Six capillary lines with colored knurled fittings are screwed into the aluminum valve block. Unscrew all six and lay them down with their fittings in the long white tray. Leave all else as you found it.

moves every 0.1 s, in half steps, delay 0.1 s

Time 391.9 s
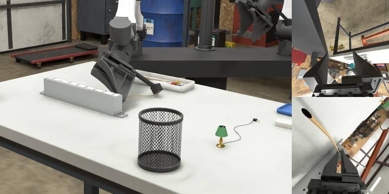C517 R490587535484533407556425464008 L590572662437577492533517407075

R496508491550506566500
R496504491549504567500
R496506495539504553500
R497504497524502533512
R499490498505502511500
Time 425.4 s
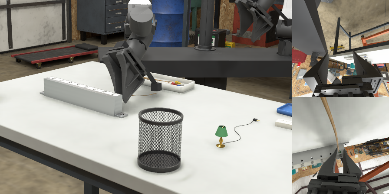C517 R489588535466549420576464446019 L590572662437577492533517407075

R499474503472498468500
R497470499465500460500
R495468498457498453500
R497474499452498446500
R500500504460496449500
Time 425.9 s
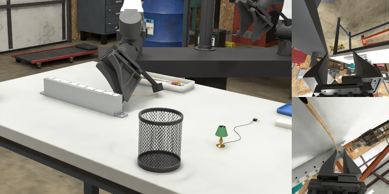C517 R490588535480538410562433458019 L590572662437577492533517407075

R501516508471498460500
R501490497484498483500
R499470487497502508480
R494492490522504534500
R493512494541504554500
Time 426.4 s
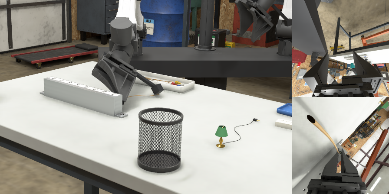C517 R491588535484533407556425464008 L590572662437577492533517407075

R493510494553506567500
R494506491551506568500
R495506493539504553500
R496506495524504533512
R498488494505502511500
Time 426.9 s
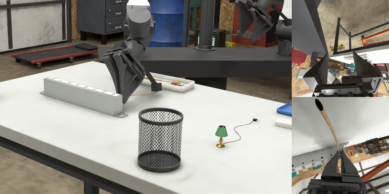C517 R489589535464550422577469444018 L590572662437577492533517407075

R498472494491500493500
R504474498482498483500
R503476503477498475500
R498476505472498468500
R496470502465498460500
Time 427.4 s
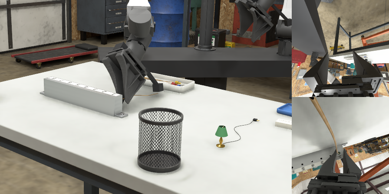C517 R490589535470548417573456448020 L590572662437577492533517407075

R496466500456498451500
R496472500452498446500
R494498502460498449500
R496514506471498460500
R498488496486500486500
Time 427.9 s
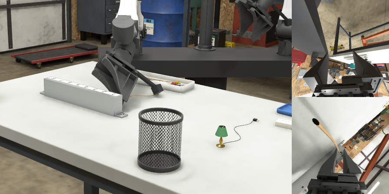C517 R490589536485532406553422465020 L590572662437577492533517407075

R498470486502502516480
R493490488533504549500
R494510490555506573500
R496508491559506576500
R496506491547504563500
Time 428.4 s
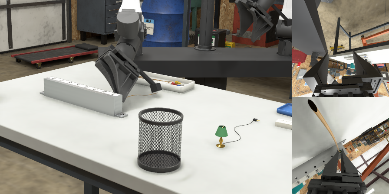C517 R489588535471546416572453449007 L590572662437577492533517407075

R498508494528502538500
R501514497515500520500
R506514498
R504514498503500503500
hold
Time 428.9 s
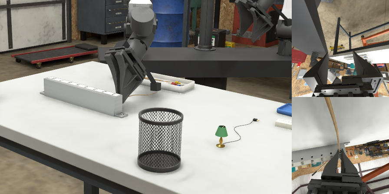C517 R489588535462550422578472444007 L590572662437577492533517407075

hold
hold
hold
hold
hold
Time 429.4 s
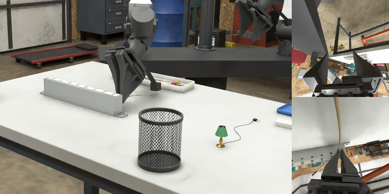C517 R489588535462551423578472444007 L590572662437577492533517407075

hold
hold
hold
hold
hold
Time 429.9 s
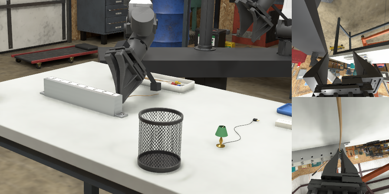C517 R489588535462551423578472444007 L590572662437577492533517407075

R500494500493500494512
R500478500486500486500
R507476501480498478500
R504478505476498473500
R499472503469498467500
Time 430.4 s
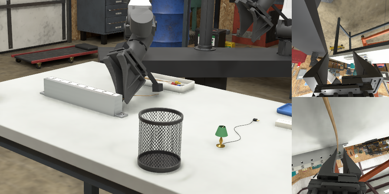C517 R490589535468549419575461446019 L590572662437577492533517407075

R496466500463498461500
R497462497454498452500
R499470498452498446500
R501498502460498449500
R502516506473498459500
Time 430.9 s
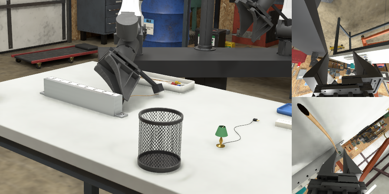C517 R490588536483534408557427462019 L590572662437577492533517407075

R499490498484498483500
R498470490499500507480
R495492493522502534500
R491514495543506554500
R493508492550506566500
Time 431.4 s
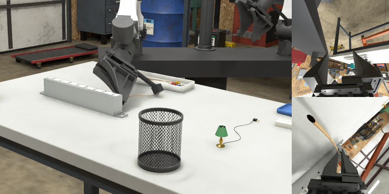C517 R491588535480538410562433458008 L590572662437577492533517407075

R493502492549506569500
R493502494539504553500
R494500496525502535512
R497484497505502513500
R498470496490500496500
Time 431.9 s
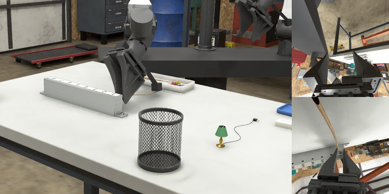C517 R489588535463551422577469444020 L590572662437577492533517407075

R501472497481498484500
R503474503477498475500
R502476504471498466500
R498472501465500460500
R496470500457498453500
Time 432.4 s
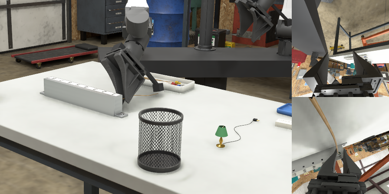C517 R490588536473545415570449451020 L590572662437577492533517407075

R496476500452498446500
R497500503460496449500
R500514504471498460500
R500488496482500483500
R499472487499502507480
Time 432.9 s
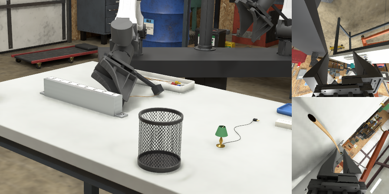C517 R491587535486529405551420468020 L590572662437577492533517407075

R494496491524504533500
R495518493543504554500
R497514493553504567500
R497510493551504568500
R498510494541504554500
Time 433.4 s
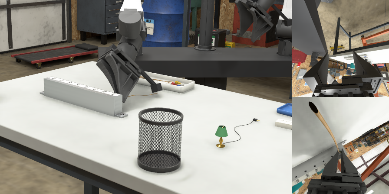C517 R490588535470547417572454448007 L590572662437577492533517407075

R499508498527502534512
R498492496506500510500
R499478498491498493500
R504476498482498482500
R503478503479498474500
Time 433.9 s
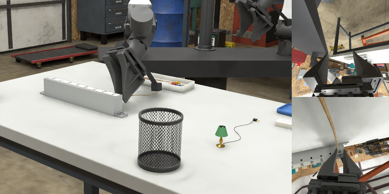C517 R489588534465549420576465446019 L590572662437577492533517407075

R500476504472498468500
R496470502465498460500
R494468500457498453500
R496472500452498446500
R499498503457498448500
